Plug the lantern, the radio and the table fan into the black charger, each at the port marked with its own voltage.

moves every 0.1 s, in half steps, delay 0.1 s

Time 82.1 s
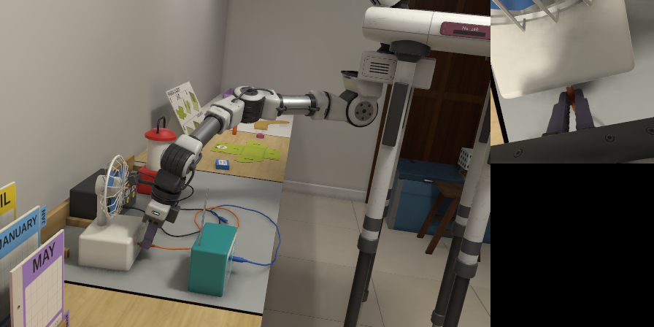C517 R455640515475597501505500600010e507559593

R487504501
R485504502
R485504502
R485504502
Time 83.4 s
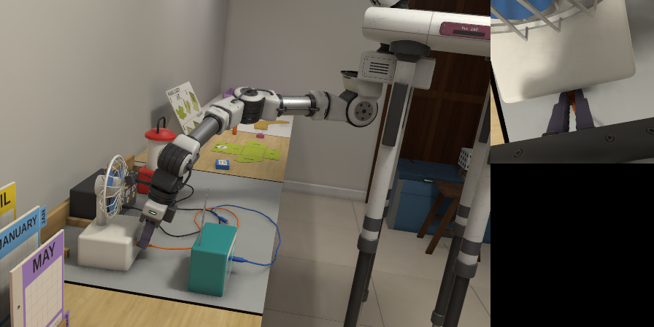C517 R453640515474597501505500600010e507559593

R502500501500500500514
hold
hold
hold
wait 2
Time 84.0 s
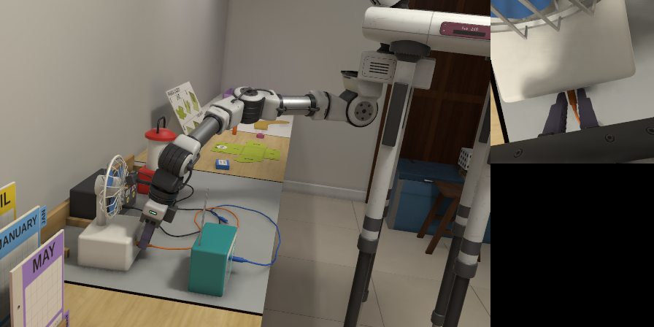C517 R454640515474597501505500600023e507559593

hold
hold
R502482499
R506464502501502498500
R516452509500506494500
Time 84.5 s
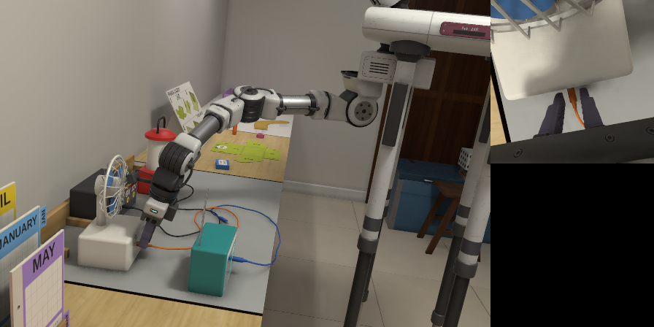C517 R454638515474597501505500600024e506559593

R526456520499512489500
R533474532498520485500
R537492539496528478500
R538504544494530476500
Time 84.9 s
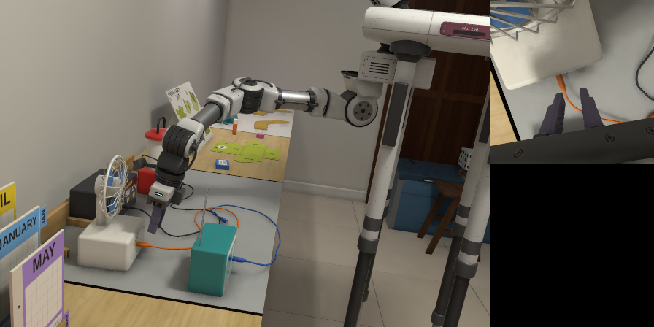C517 R460631520483599503516500599024e505554598

R534506543494530476500
R531508544494528477500
R528506541492528477500
R527506543489530478500
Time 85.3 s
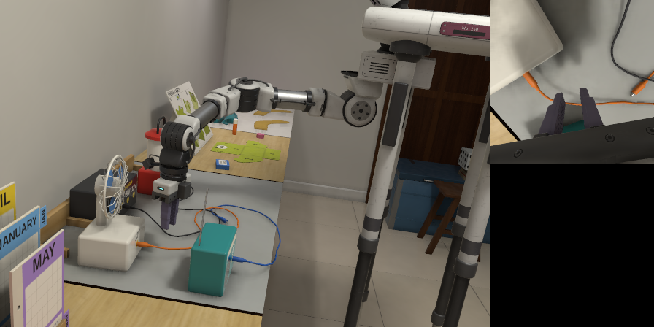C517 R467632529500600500537500593024e503555609

R528506541489530478500
R528506541487530480500
R528506541487528480500
R526508541487528480500
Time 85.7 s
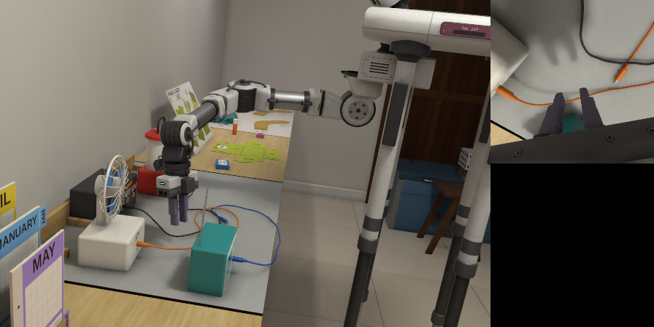C517 R473633538514598489557501582024e502558622

R527506539485530481500
R525506538484530483500
R524506540484528483500
R524504540482528484500
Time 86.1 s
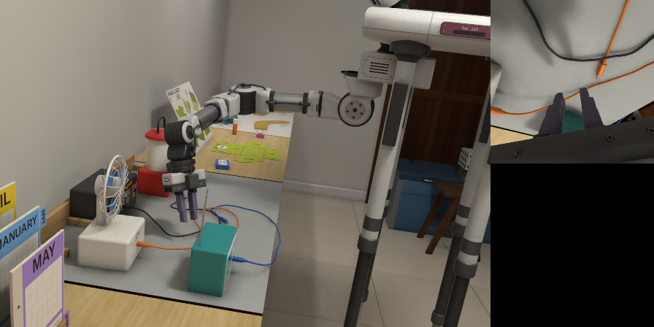C517 R478634546523594475573500568024e504563638

R525506538482528484500
R525508538481530486500
R523512538480528488500
R519516535480526488500
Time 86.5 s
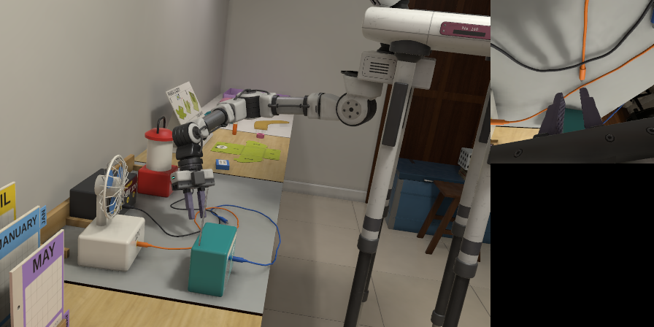C517 R483635554525587457586500551024e510569656

R517518530484522491500
R514516523487518494500
R510510515491512495500
R504506509
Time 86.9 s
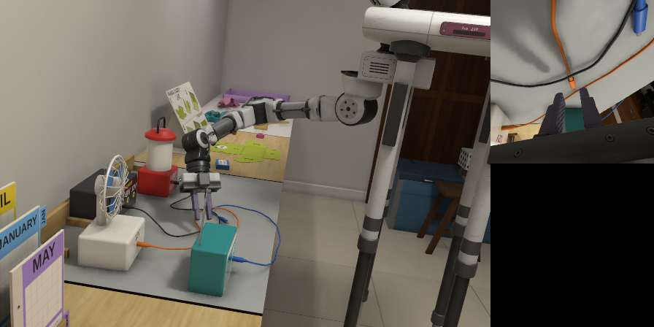C517 R487638560522579443593500536024e520578670

R501502502
R500500500500500500500
hold
R500502500
R502510492
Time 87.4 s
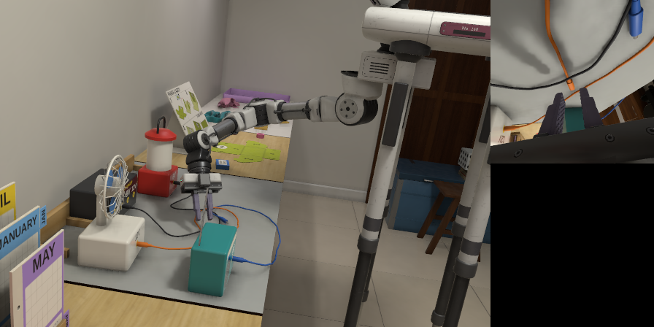C517 R487638561522579443593500536024e520578671

R505518483
R508528473
R507534469
R507530477
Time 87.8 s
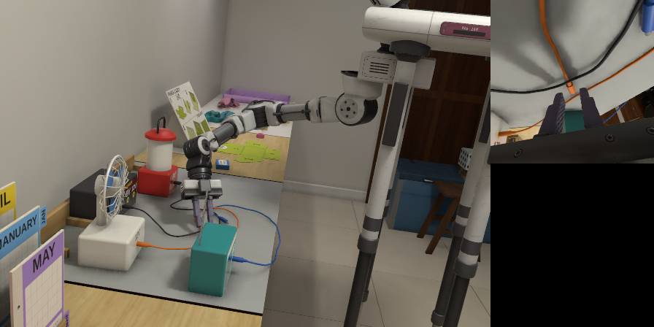C517 R488643556522579443593500536024e519580668

R505520489
R501512496
R501510498
hold
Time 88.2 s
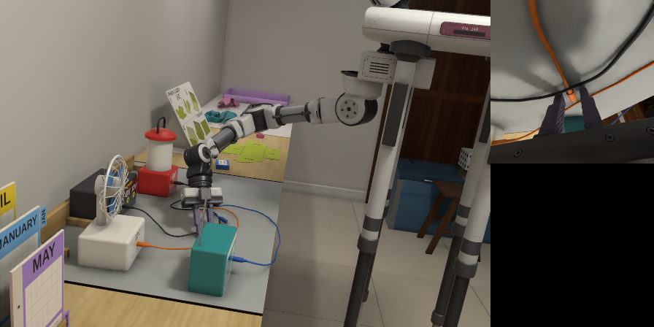C517 R489647554522579442593500536024e518583665

hold
R500504500500500500476
hold
hold
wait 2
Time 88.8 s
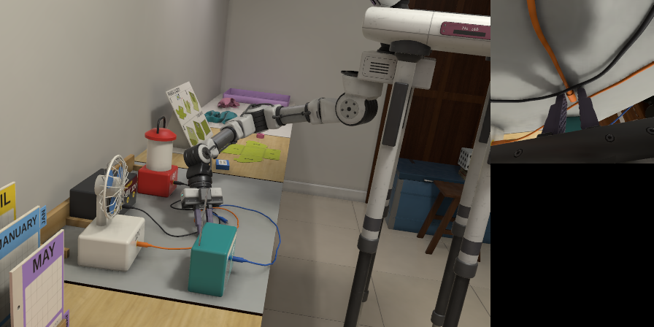C517 R489647554523579442593499536011e518583665

hold
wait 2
R500490500
R498474499
R495456503500506500500
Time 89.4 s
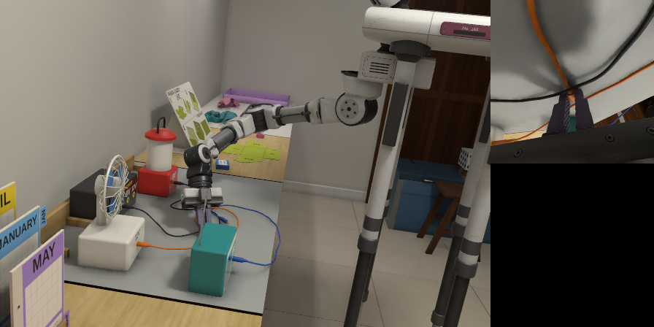C517 R489646554522579442593500536010e518582665

R490446507500514500500
R480452513500524500500
R472464519500534500500
R469476522498538501500
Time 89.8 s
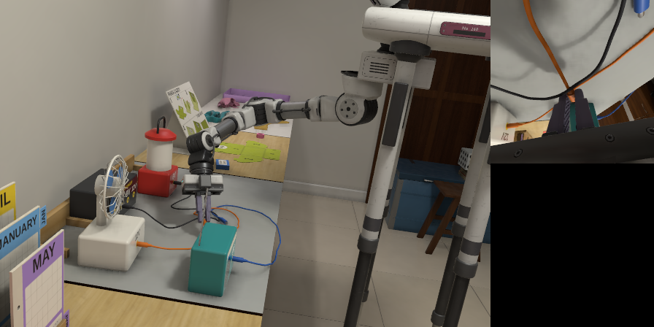C517 R487637555517579441596500527010e518576669

R471482523498538501500
R469490522500538500500e516486525
R468494524500538500500e513484520
R468498524500538500500e510480517
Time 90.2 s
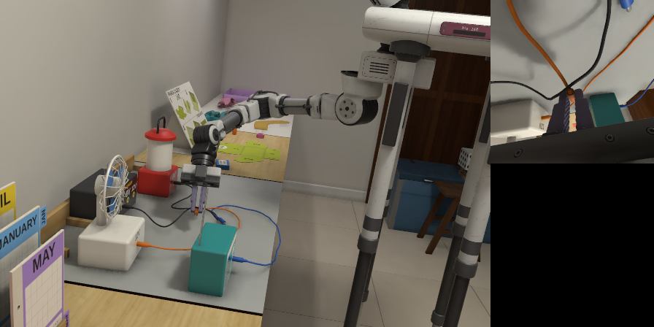C517 R480633560499579438600500499010e522572675

R468500526500538500500e510480517
R470500525500538500500e509488513
R468500524499540502500e509496511
R468500524499540502500
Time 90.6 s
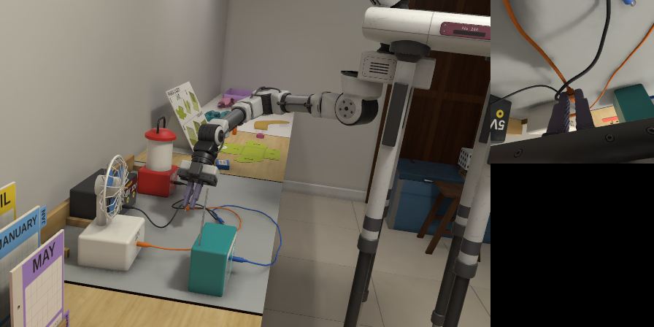C517 R473632566480579441595500468010e525568679

R470500527500538500500
R470500527500538500500
R470500527500540500500
R470502527500540500500
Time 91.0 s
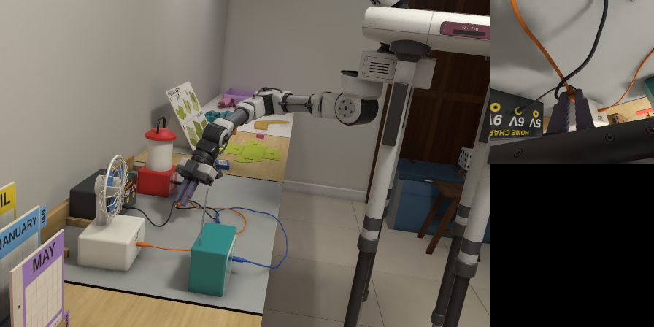C517 R467632571466579448584500446010e526570681

R471502529500538500500
R471502529500538500500
R472502527500540500500
R472502527499540502500
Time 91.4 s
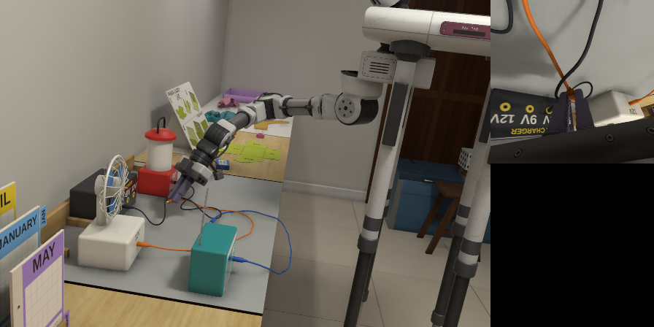C517 R460633577454579459565500424010e527575681

R472502527499538502500
R472500527500538500500
R473502528500538500500e490510485
R473502530502538501500
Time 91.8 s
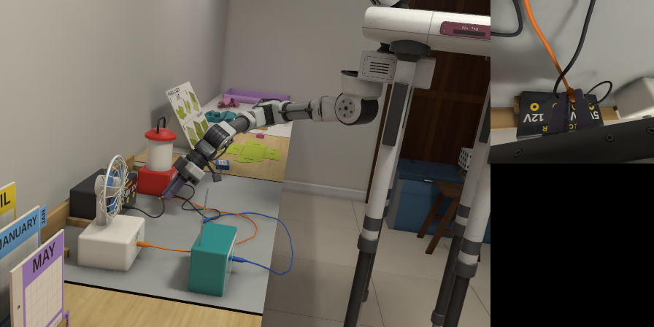C517 R454633582444579474541500409010e527580678

R473504528502538501500
R475504528500538500500
R475504528500538500500
R478504527499534502500
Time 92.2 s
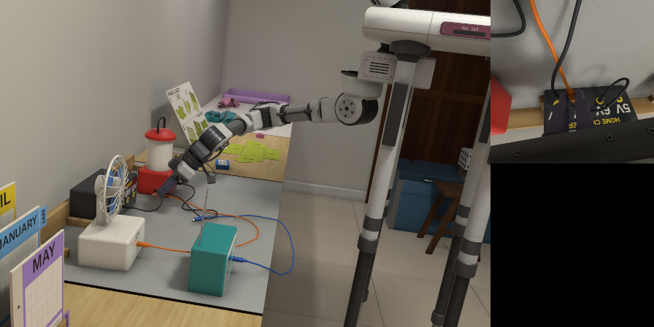C517 R449634588439579491515500401010e524582674

R481506522499530502500
R484504518500524500500
R490502512500516500500
R496500505500508500500
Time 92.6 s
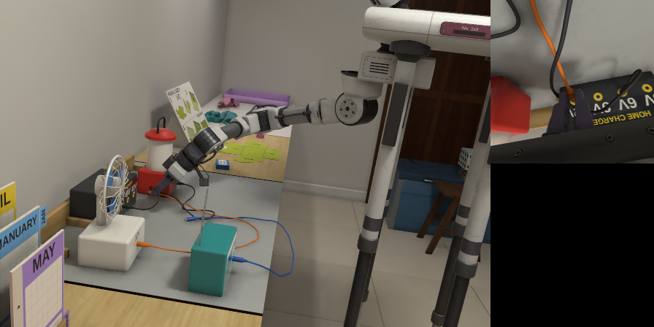C517 R444635593438579505492500400010e522585671

R499500502
hold
hold
R502498501500500494500
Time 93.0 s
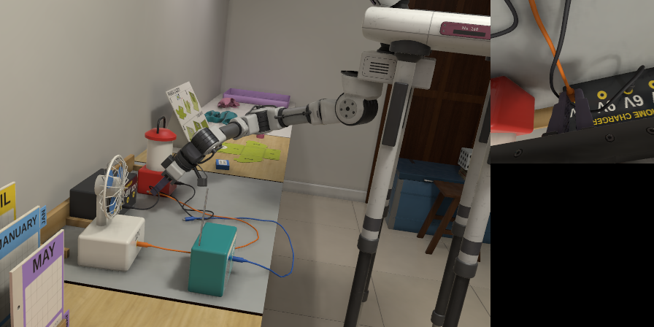C517 R444635594439579507488500401010e522585670

R506496500498500485500
R513496497496500476500
R517494499496500470500
R518492497497500466500
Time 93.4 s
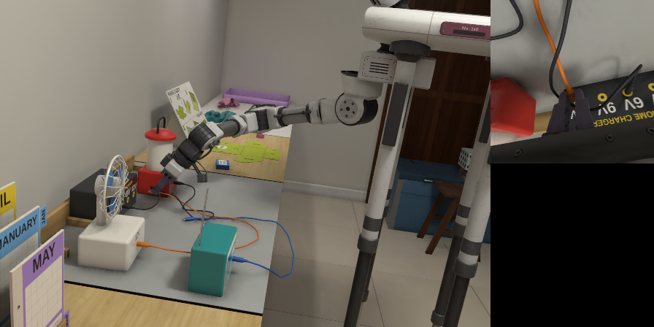C517 R446635594449586506488500401010e520583669

R518490497497500466500
R519492497495500465500
R519492497495500465500
R518492497496500463500
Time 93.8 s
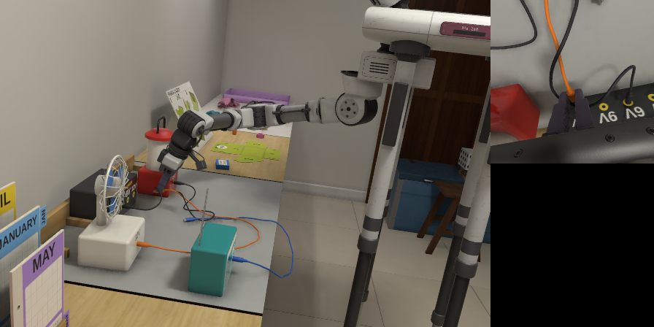C517 R449633594469595504489500401010e518581666

R517492499496500463500
R517492499495500465500
R515494498495500465500
R509494498497500466500
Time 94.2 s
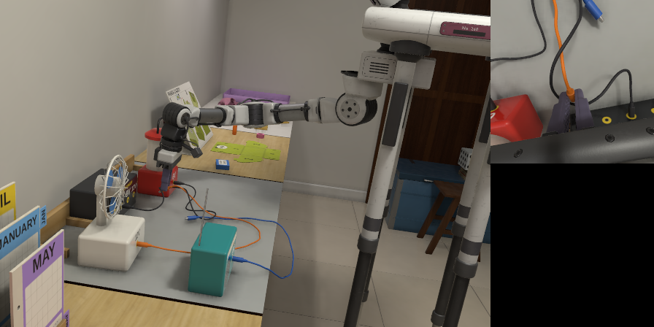C517 R453631593495600501489500401010e515579661

R504494499497500466500
R501494498496500470500
R498494499496500478500e485482473
R498496499499500489500
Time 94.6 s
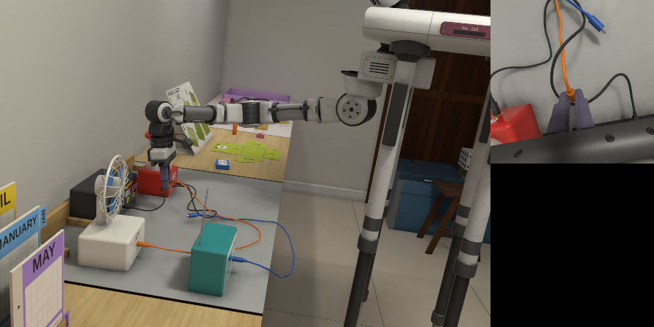C517 R454630593519598498489500401010e511577654

hold
hold
hold
hold
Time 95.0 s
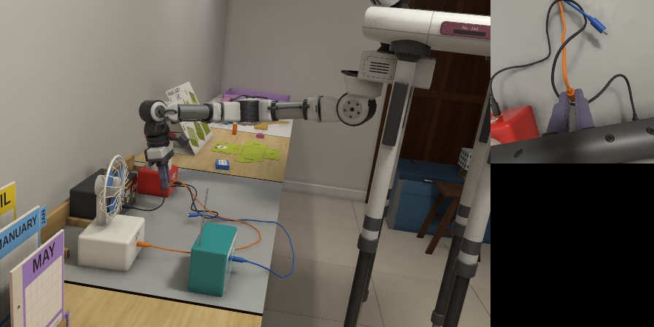C517 R454629593524597497489500401010e509575652

R506500502500494500500
R510500503499484502500
R515500504501476504500
R519498505501470504500e503484518
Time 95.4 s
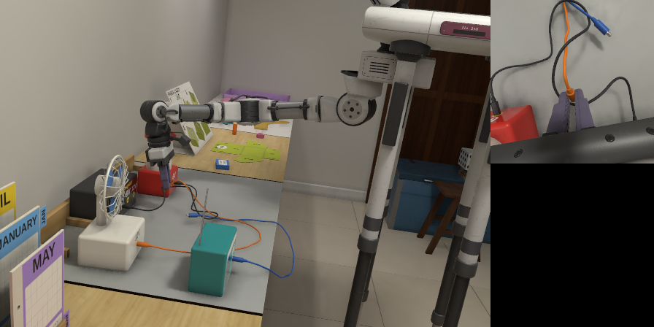C517 R455629593523597499497500400010e510575653

R521498506501466504500e501472519
R521498506499466504500e503478519
R524500505499466504500
R521498506498464506500
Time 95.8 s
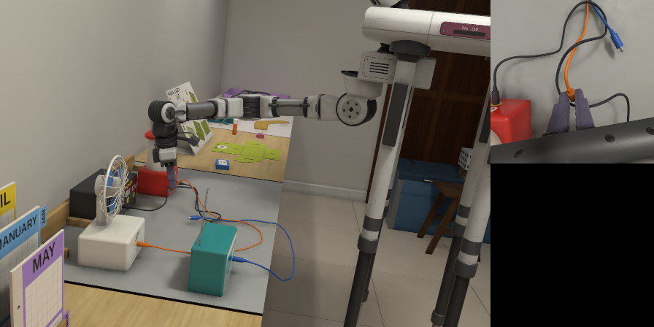C517 R459629594519598504518500402010e511571657

R521498506498464506500
R521498506498464506500
R521500506497464503500
R519500505497466503500
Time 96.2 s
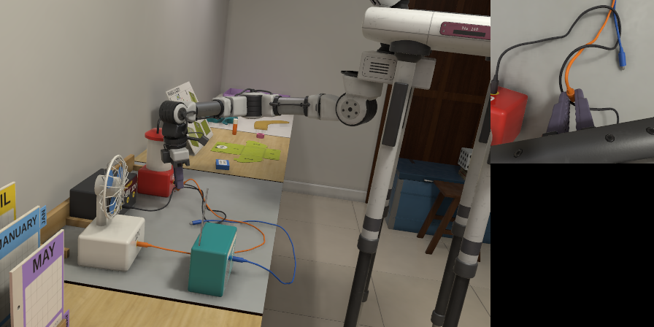C517 R464629596513599507546500411010e513570663

R519498505497466503500
R520498504496464505500
R521498506496464505500
R519500505497466503500
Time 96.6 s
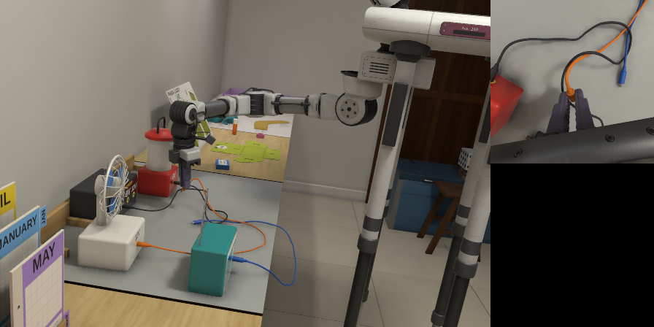C517 R468629597508599507565500424010e515569666

R515500504498470501500
R512500503498476501500
R508498502
hold
